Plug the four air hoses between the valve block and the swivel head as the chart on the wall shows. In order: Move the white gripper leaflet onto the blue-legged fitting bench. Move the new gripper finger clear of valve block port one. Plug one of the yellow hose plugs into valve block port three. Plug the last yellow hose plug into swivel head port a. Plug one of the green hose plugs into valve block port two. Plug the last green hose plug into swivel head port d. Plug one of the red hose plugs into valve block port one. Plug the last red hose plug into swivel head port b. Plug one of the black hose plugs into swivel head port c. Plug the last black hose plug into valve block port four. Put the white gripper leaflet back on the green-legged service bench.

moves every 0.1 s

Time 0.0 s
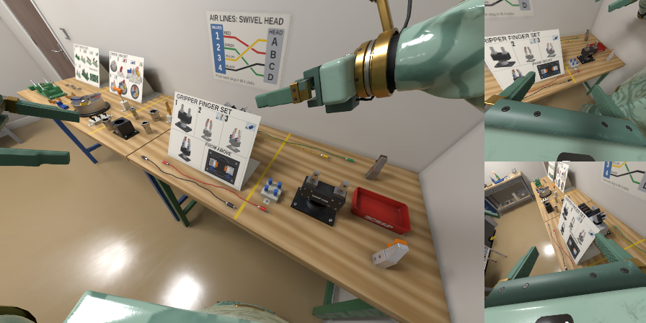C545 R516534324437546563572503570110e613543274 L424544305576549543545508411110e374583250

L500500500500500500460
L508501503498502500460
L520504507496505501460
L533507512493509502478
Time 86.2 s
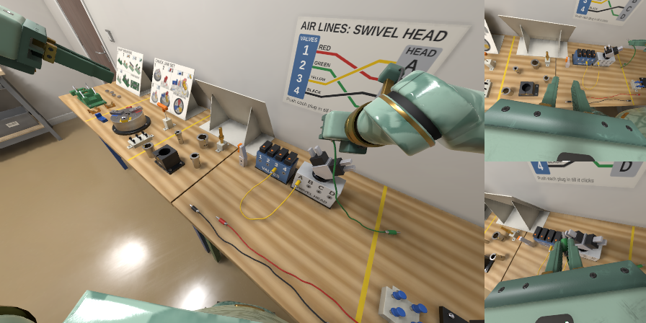C545 R552562329514566574598500482012e617532270 L432529333557564551567500426026e365533257

Re489489509
hold
hold
R500500500500500500500
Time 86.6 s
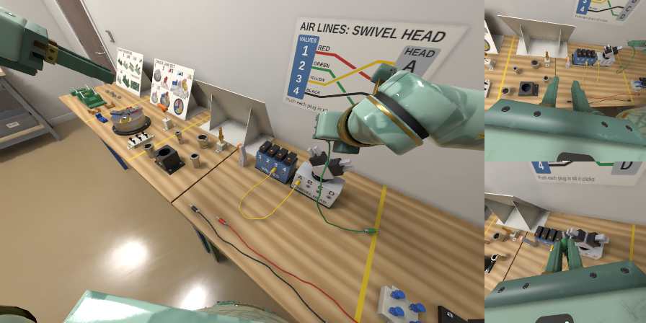C545 R552562329514567573598500481012e613530272 L432529333557564551567500426026e364534257

hold
hold
R478497499500503500500e477484517
R456495498500507500500e450466532
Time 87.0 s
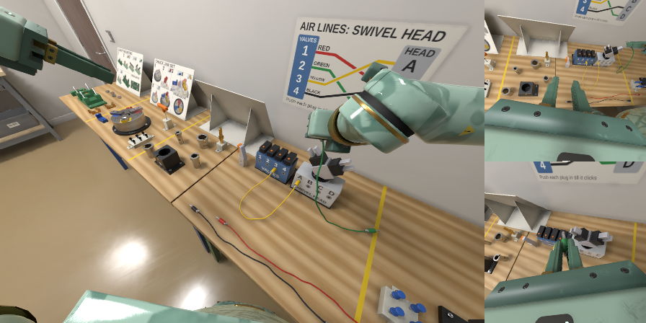C545 R545562329516567573597500478012e609528275 L431529333557564551567500426026e364533257

R444494498500508500500e437457531
R444495498499508500500e435458522
R447499499499509500500e431464516
R451506500500509500500e432474511
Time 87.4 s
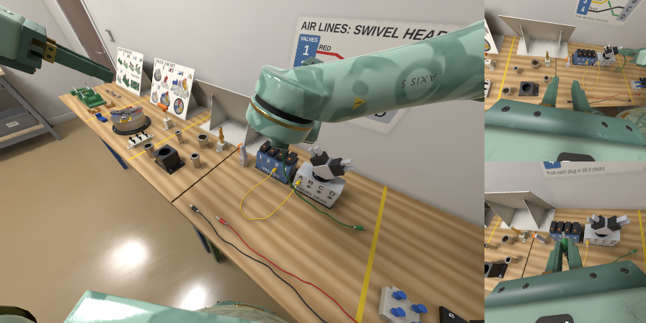C545 R522561329527567569593499464012e582510286 L432529333557564551567500426026e364533257

R461522506500509501500e441488508
R473537512500508501500e452503508
R486547515500507501500e464511508
R494551515500506501500
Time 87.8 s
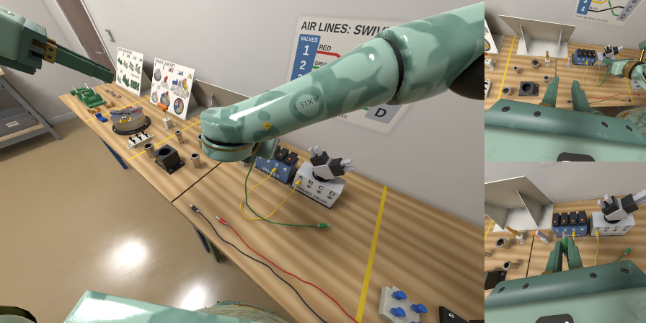C545 R512577334536567566588500453012e559509289 L432529333557564551567500426026e365534257

R497552514500506501500
R497554513500506501500
R496554513499506501500
R496554513499505501500
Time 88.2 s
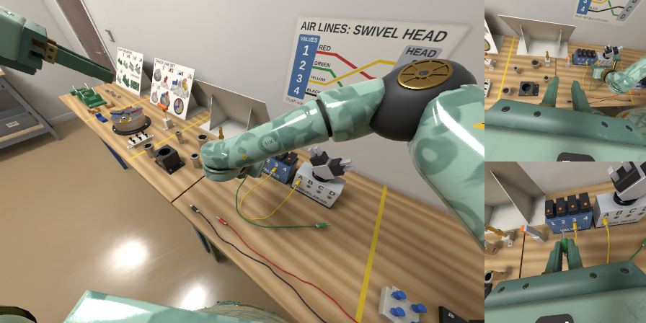C545 R510599340541567561583500444012e550525294 L432529333557564551567500426026e365533257

R499552514500505500500
R503549517500504500500
R511541522499502501500
R517532525
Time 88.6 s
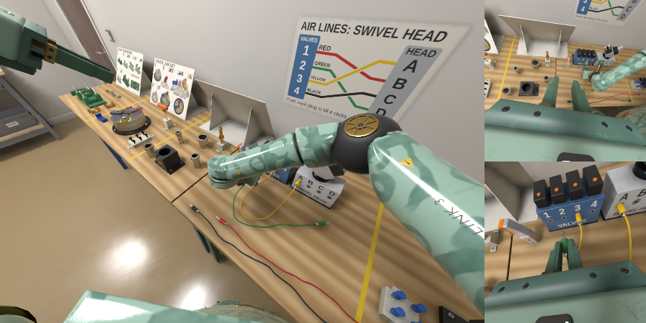C545 R512617347545567559580500440012e546542295 L432529333557564551567500426026e365533257

R517518521
R512507513
R507501506
R504501502500500500500
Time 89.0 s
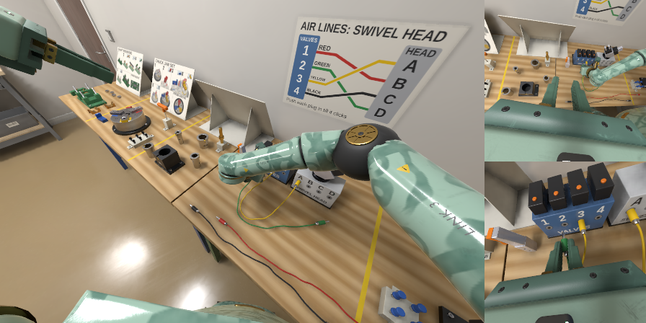C545 R517621354544568559580500440012e548546295 L432529333557564551567500426026e365533257

hold
hold
hold
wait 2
R505506503500502500500
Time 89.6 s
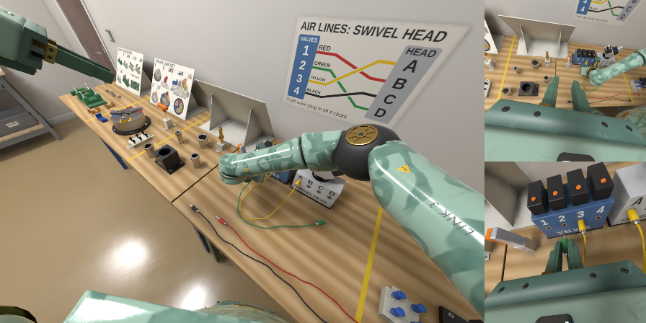C545 R517622354544568559580500440012e549547295 L432529333557564551567500426026e365533257

R509512507500503500500
R508510507500502500500
R505504506
R504500505
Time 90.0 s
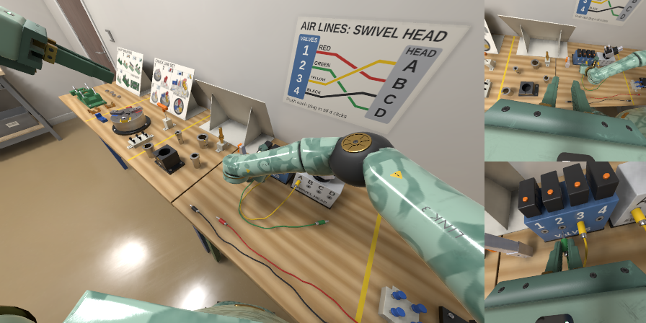C545 R520625356546568557578500438012e548550295 L432529333557564551567500426026e364533257

R504499504
R504499504
R504499504
R504499505
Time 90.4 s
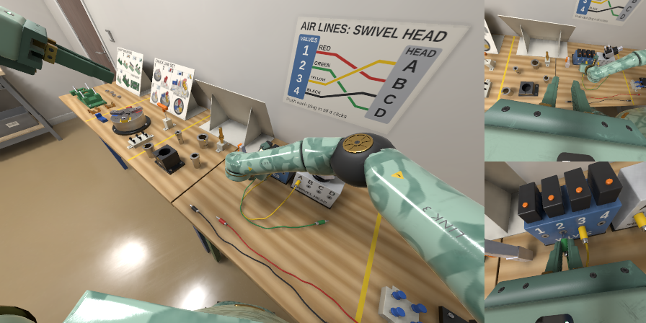C545 R522625359546568558578500438012e549551295 L432529333557564551567500426026e364533257

R505500506
R505499505
hold
hold
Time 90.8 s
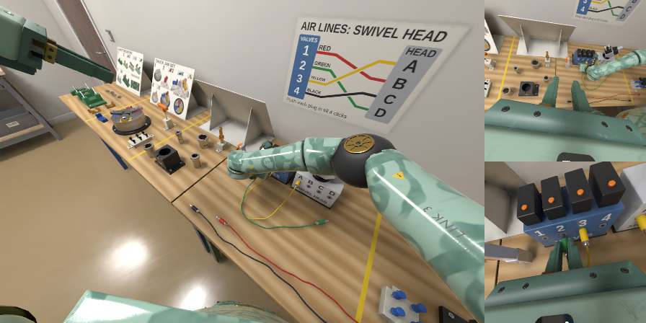C545 R522626360545569557578500438012e550551295 L432529333557564551567500426026e365533257

hold
R505499505499501496500
R507499508497501493500
R508500510496500493500
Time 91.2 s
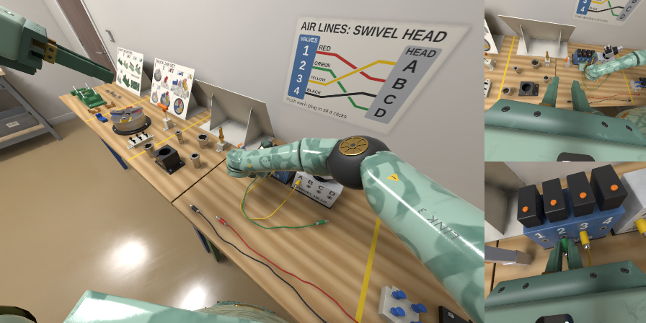C545 R523626361549568554578494437012e547552295 L432529333557564551567500426026e365533257

R509500510497499495500
R509500509503499501500
R508500509508500507500
R506500507507500507500
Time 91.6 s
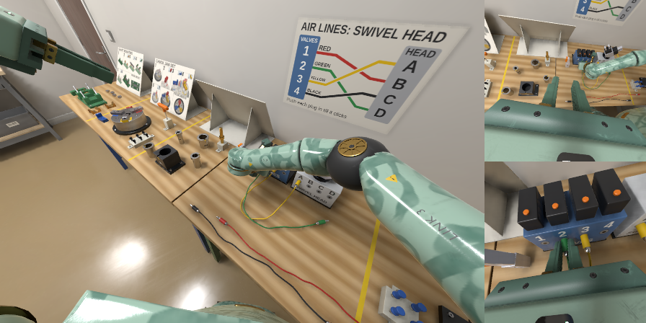C545 R525626362549568555578494438012e549552295 L432529333557564551567500426026e365534258

hold
hold
hold
hold
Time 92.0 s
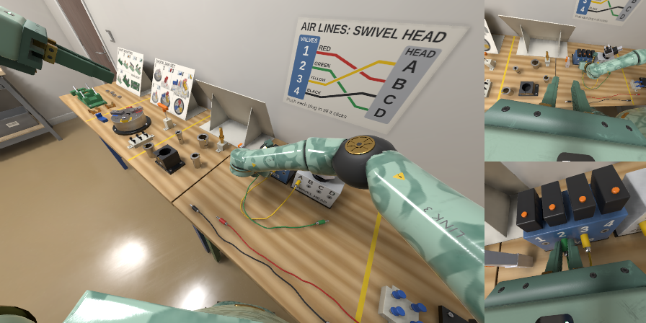C545 R524626362545569557578500438012e551552295 L432529333557564551567500426026e365534257

hold
R504499503
R502499501
R500499499
R499499498
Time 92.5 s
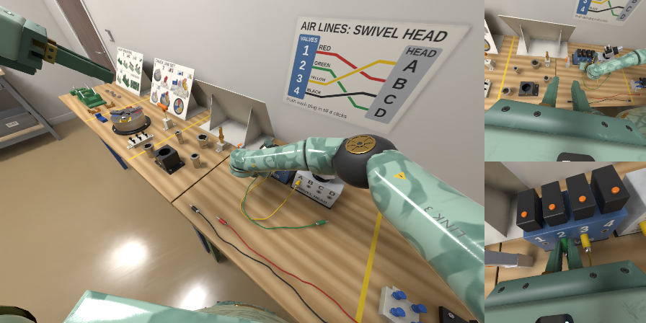C545 R524626362545568557578500438012e551551295 L432529333557564551567500426026e365533257

hold
hold
hold
R500499499
R501499499500501499514
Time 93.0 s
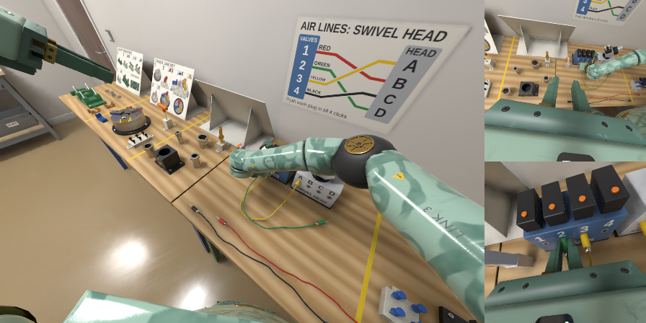C545 R524626362546568558578500438015e550552295 L432529333557564551567500426026e364533257

hold
R500499500500500500500
hold
R500498499
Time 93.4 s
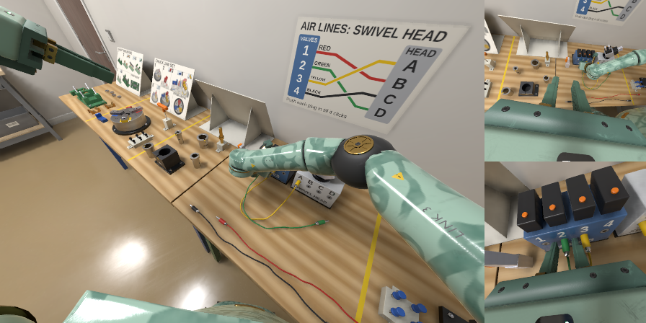C545 R524626362546568557578500437026e550552295 L432529333557564551567500426026e365533257

R497490494
R493481489
R488473483
R485471477
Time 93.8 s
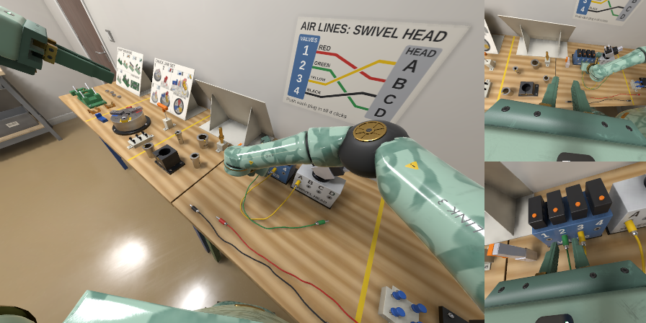C545 R520617356546568558578500438026e551545295 L432529333557564551567500426026e364533257

R483477470
R483486464
R484494461500501499500
R485498460
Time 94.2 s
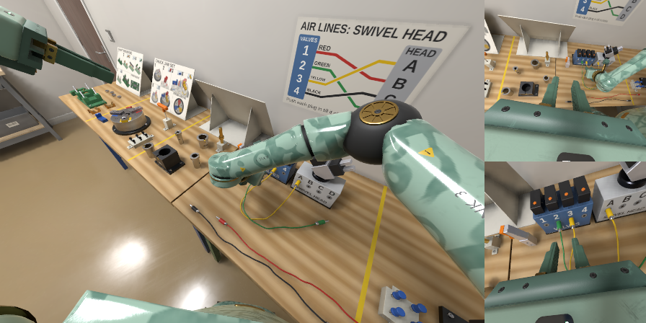C545 R514612343546567558578500437026e548537295 L432529333557564551567500426026e365533257

R487500465
R490500473
R494500483500500500500
R497500491
